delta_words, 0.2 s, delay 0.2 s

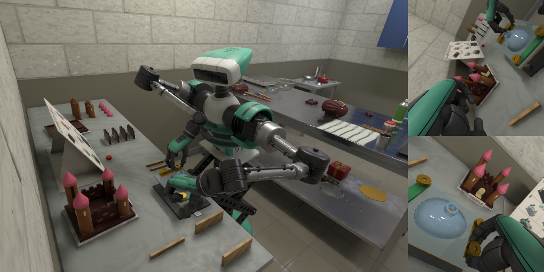R -72 568 840, -1 100 1, -85 0 -53, 23, tips 15 29 126, 24 65 126, 6 69 127, -10 40 66, -21 39 60. L -47 471 488, -40 91 -13, 62 16 -77, 16, tips 17 -26 107, 17 -69 108, 6 -44 74, -10 -40 66, -21 -39 60. Base. Camera 658, 3 45 89, 100 -7 0

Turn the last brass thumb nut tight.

R right 1 down 1 cw 3 close 18t503529486i497488494m500484492r500500495l501501495 L right 0 close 1t500501500i500500500m500500500r500500500l500500499 B500500500
